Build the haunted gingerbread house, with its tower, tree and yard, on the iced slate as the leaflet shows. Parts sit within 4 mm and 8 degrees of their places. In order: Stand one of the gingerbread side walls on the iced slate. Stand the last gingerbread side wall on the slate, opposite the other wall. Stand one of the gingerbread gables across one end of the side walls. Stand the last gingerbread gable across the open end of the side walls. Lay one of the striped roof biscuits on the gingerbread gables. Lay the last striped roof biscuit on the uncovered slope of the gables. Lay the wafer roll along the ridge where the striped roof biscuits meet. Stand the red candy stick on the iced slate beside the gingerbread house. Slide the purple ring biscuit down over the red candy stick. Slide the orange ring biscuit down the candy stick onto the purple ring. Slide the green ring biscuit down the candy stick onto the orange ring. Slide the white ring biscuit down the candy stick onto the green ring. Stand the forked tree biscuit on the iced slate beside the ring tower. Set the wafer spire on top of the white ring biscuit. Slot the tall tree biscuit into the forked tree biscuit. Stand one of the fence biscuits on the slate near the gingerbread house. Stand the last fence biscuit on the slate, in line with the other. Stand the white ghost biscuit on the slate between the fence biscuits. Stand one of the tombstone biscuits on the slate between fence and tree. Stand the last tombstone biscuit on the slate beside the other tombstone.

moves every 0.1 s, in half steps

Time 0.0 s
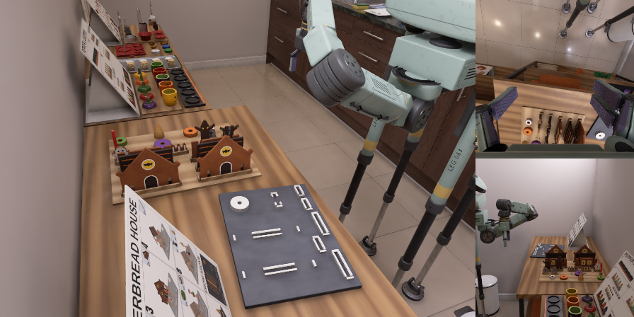C536 R559600504500600500548500412120e557565418

hold
B500499501
B502495502
B504489504
B506483506
B507478509
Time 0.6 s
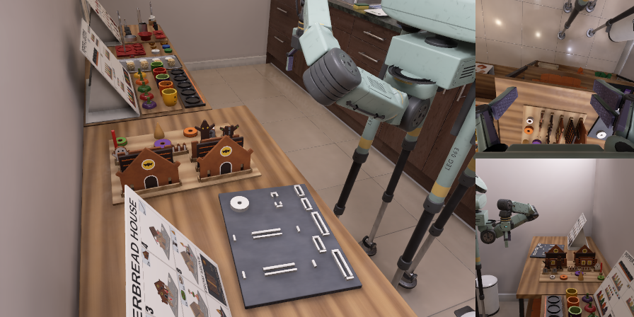C536 R556600506500600500549500413120e554565419

B509474511
B510470512
B512466513
B513463514
B513462516
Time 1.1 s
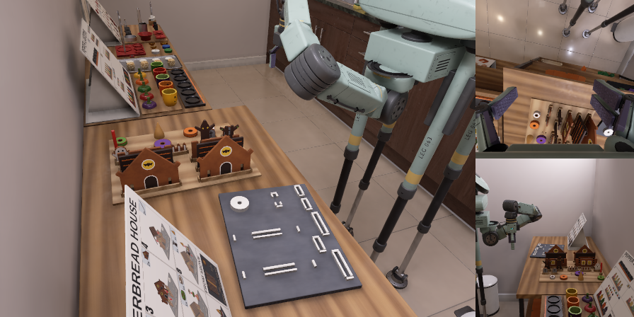C536 R542600512500600500553500415120e544565426

B514459517
B514458517
B514458516
B515459517
B515459517
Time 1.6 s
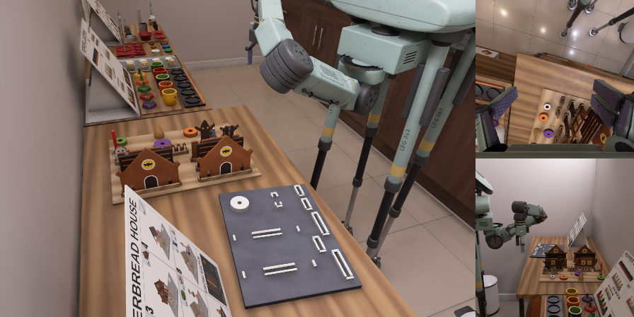C536 R523600519500600500558500419120e531565433

B514460516
B512463514
B511466513
B510470512
B509474511
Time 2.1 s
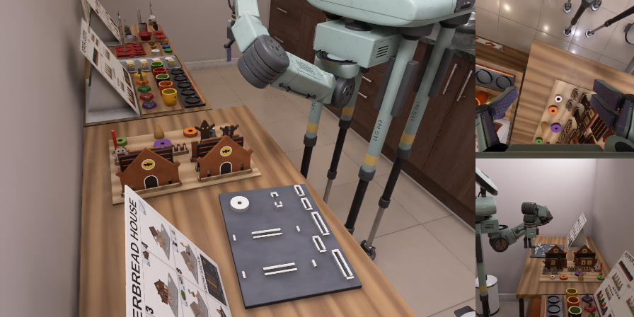C536 R506600525500600500563500422120e519565439

B508479509
B506484507
B503490504
B501495502
hold
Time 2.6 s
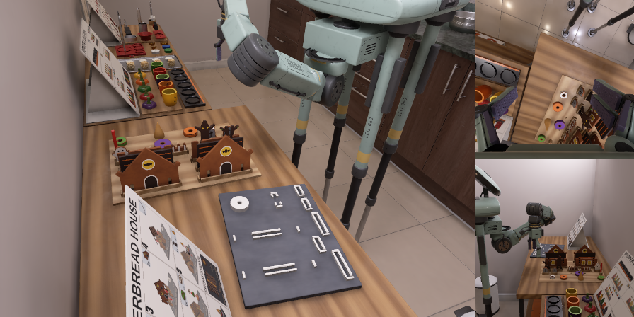C536 R499600527500600500564500424120e514565441

hold
hold
hold
R499502494500494500500
R498502489500486500500
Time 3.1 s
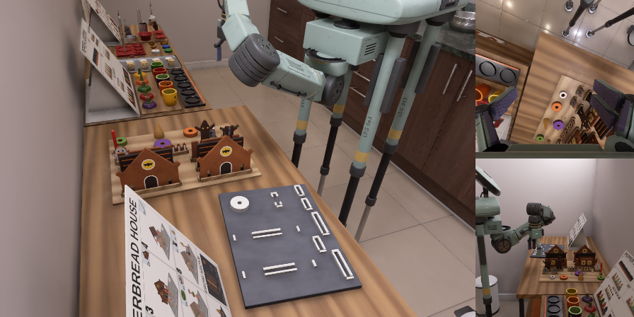C536 R499600526500600500567500426120e514565441

R498504482500476500500
R497506473500468500500
R496508468500464500500
R496506468500462500500
R496506471500462500500
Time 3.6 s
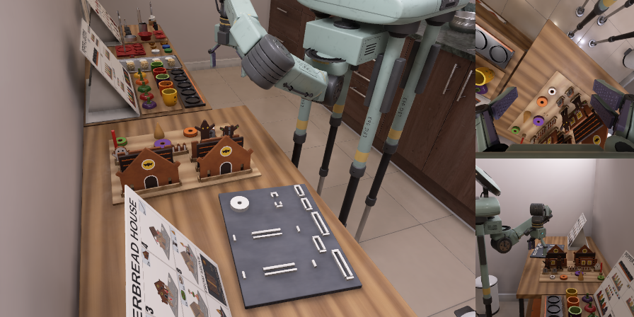C536 R498602519500600500585500447120e522564435

R496508471500462500500
R496508468500462500500
R496506468500462500500
R496506468500462500500
R494506469500462500460
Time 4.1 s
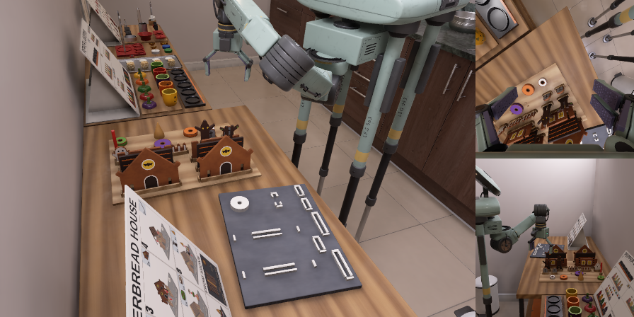C536 R497604510500600500599500484120e532562429

R494506469500462500460e527500485
R496508468500462500460e513520482
R497508469498464499460e513518482
R496508468498462499460
R494506469500462500460
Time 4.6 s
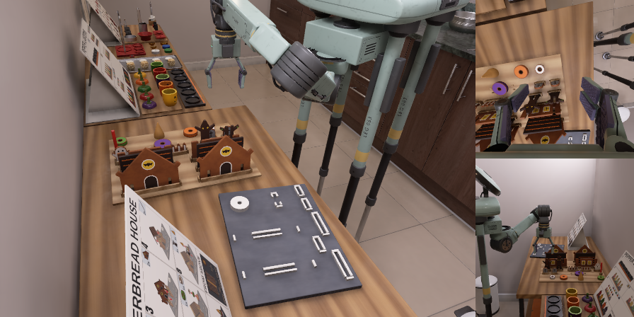C536 R496606501500600500598500521085e538564424

R494506469500462500460
R496508468500462500460
R497508469499462502460
R497506469499462502460e516516487
R494506469500462500468e507526486
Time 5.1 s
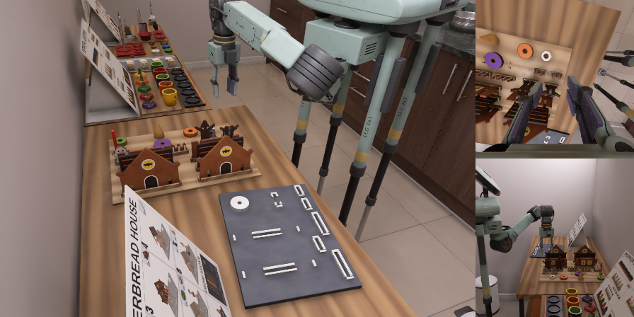C536 R495608493500600500584500554040e546564421

R494508469500462500500e518512488
R496508468498462499500
R497506469498462499500
R494506469500462500500
R494506469500462500500
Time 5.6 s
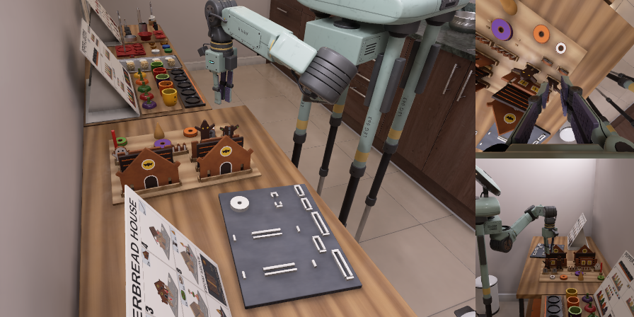C536 R493610484500600500559500580021e553564419

R496508468500462500500e520508492
R496506468499462502500e512524486
R496506468499462502500e514516490
R496506471500462500500
R496508471500462500500
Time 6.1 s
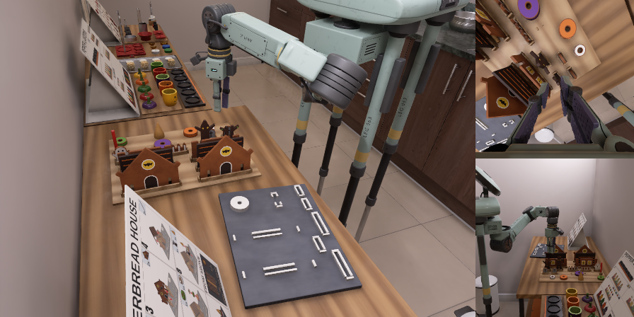C536 R492612476500600500527500596021e558567417

R496508468500462500500
R496508468500462500500
R494506469500460500500e518500498
R495506472500462500500e505522489
R497506476500464500500e504518491
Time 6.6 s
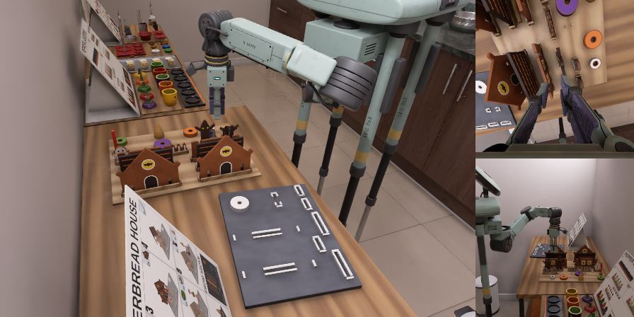C536 R491614467500600501491499600021e563567416

R497506483498466499500e508500498
R500504490497468501500
R500508490500470500500
R498524482500482500500
R497542473500492500500
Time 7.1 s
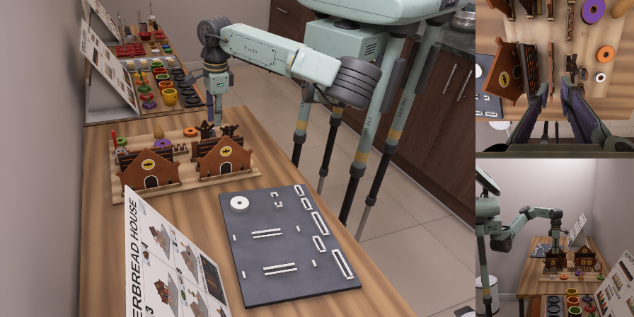C536 R490616464500600500468500595021e566567416

R496546481
R498540492
R500524500
hold
hold
hold
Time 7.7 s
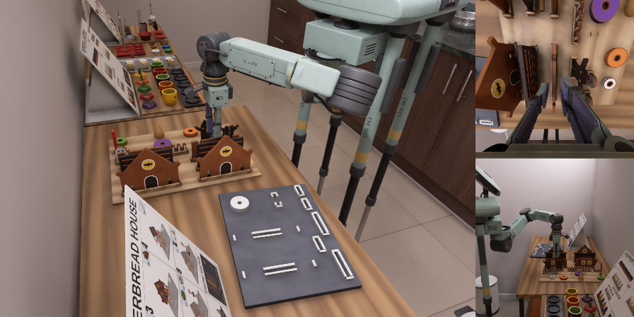C536 R490625461500600500467500594021e566571414

R501510498
R501522498
R501534498
R500540500
R500532500
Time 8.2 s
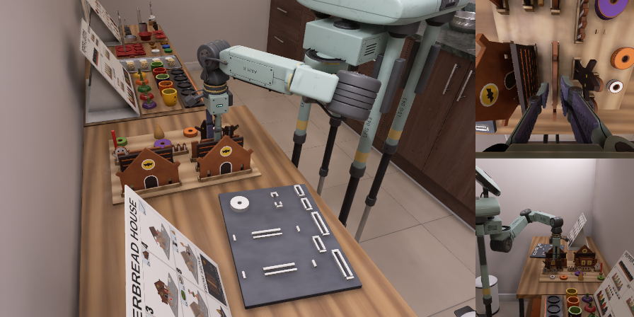C536 R490631461500600500467500594021e566573413

R500520500
hold
hold
R500500500500500500487
hold
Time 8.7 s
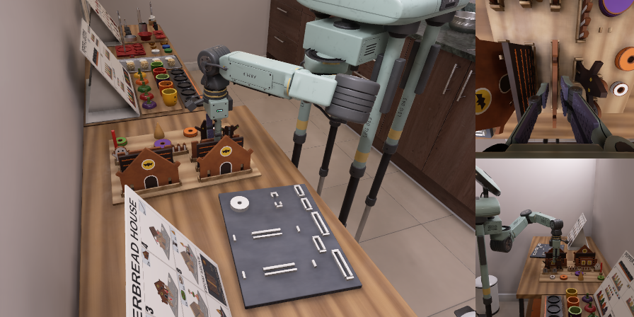C536 R490634461500600500467500594021e566574413

hold
hold
hold
hold
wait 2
R498482499
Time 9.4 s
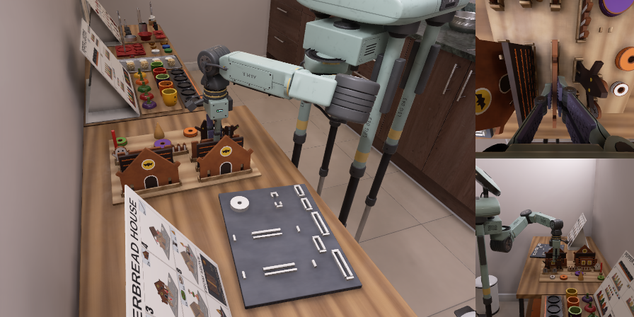C536 R490634461500600500467500594007e566574413

R498460499
R500432500
R500410500
R500396500
R501394498
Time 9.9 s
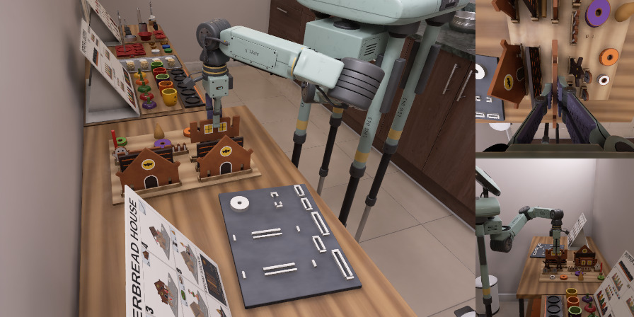C536 R490614461500600500467500594007e567566416

R505394486e504466515
R510402471e509476511
R520430446500502500500
R529460423498504499500
R534492409498504499500
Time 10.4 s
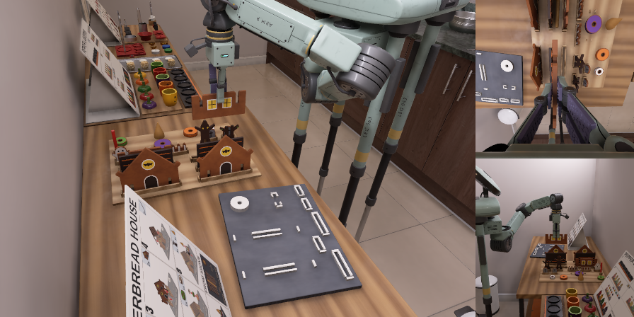C536 R494593450500600500468500595007e573562418

R535516403500504500500
R538530402
R538534402498502499500e562518499
R537534404498504499500e557508505
R538534402498504499500e555506509
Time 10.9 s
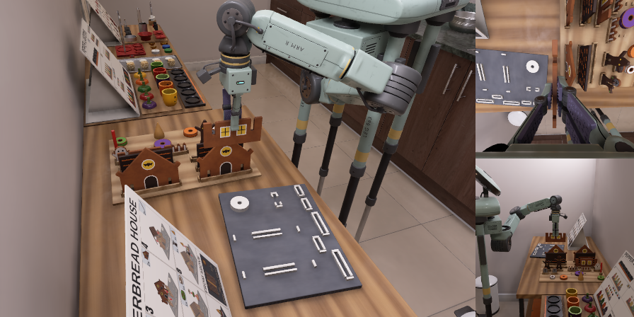C536 R504599424500600500471500596007e588570415

R537534401500504500500e548506509
R538534400500504500500e543514505
R537532404
R536534406497504501500
R537534404e521504505
